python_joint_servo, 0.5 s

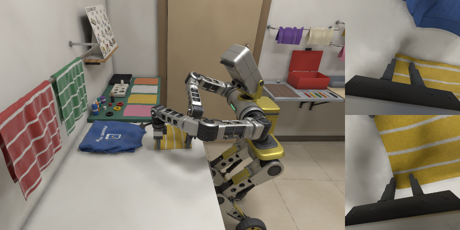R joints 111 -7 -104 88 102 -76 94, 379 113 799, 18 -1 -98, -2 -100 0, 35. L joints 100 22 -100 71 101 -87 46, 538 118 799, 0 0 -100, -3 -100 0, 35. Torso joints 215. Base. Camera 532 1110 1526, -6 -88 -48, -100 6 2
right.servo_j([1.940, -0.123, -1.808, 1.544, 1.775, -1.326, 1.639])
right.gripper.move(0.035)
left.servo_j([1.753, 0.388, -1.749, 1.233, 1.770, -1.524, 0.798])
left.gripper.move(0.035)
torso.move(0.215)
base.move(0.000, 0.000, 0.000)

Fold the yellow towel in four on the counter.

right.servo_j([1.935, -0.130, -1.833, 1.542, 1.776, -1.301, 1.638])
right.gripper.move(0.031)
left.servo_j([1.737, 0.387, -1.753, 1.231, 1.760, -1.510, 0.797])
left.gripper.move(0.031)
